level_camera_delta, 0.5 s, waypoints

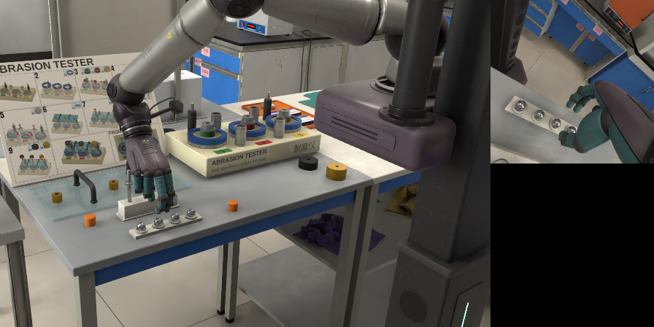R -153 517 1011, 1 100 0, 53 0 -85, 40, tips 15 19 125, 24 74 125, 6 74 125, -10 40 66, -21 39 60. Base. Camera 584, 2 39 92, 100 -6 0

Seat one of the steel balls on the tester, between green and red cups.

R500512499500499501494t500505500i499495500m500495500r500500500l500500500 B500500500
